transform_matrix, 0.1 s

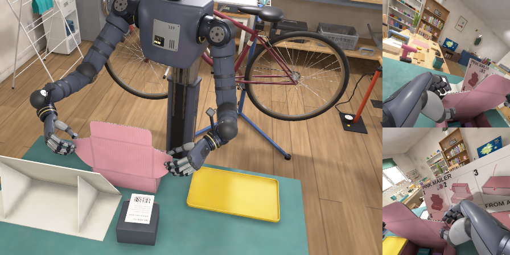R 680 -52 182, -15 89 -42, 99 16 0, 18, tips 15 32 124, 21 63 125, 4 66 125, -12 66 122, -27 68 109. L 597 268 182, 30 -86 -42, -94 -33 1, 41, tips 15 -17 125, 21 -72 125, 4 -73 126, -13 -75 122, -28 -76 109. Base. Camera 1345 619 969, -74 -28 -62, -41 91 7
right matrix: -0.068 0.986 -0.149 0.680 0.420 0.164 0.893 -0.052 0.905 -0.002 -0.425 0.182; gripper: 0.018; thumb: 0.015 0.032 0.124; index: 0.021 0.063 0.125; middle: 0.004 0.066 0.125; ring: -0.012 0.066 0.122; little: -0.027 0.068 0.109
left matrix: 0.143 -0.944 0.296 0.597 -0.395 -0.329 -0.858 0.268 0.907 0.005 -0.420 0.182; gripper: 0.041; thumb: 0.015 -0.017 0.125; index: 0.021 -0.072 0.125; middle: 0.004 -0.073 0.126; ring: -0.013 -0.075 0.122; little: -0.028 -0.076 0.109
base: 0.000 0.000 0.000

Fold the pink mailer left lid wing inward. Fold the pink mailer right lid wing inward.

right matrix: -0.069 0.986 -0.150 0.677 0.419 0.165 0.893 -0.041 0.905 -0.001 -0.425 0.182; gripper: 0.022; thumb: 0.015 0.028 0.125; index: 0.021 0.065 0.125
left matrix: 0.142 -0.944 0.298 0.600 -0.395 -0.330 -0.857 0.256 0.908 0.004 -0.420 0.183; gripper: 0.028; thumb: 0.015 -0.027 0.125; index: 0.021 -0.067 0.125; middle: 0.004 -0.067 0.126; ring: -0.013 -0.068 0.122; little: -0.027 -0.069 0.110
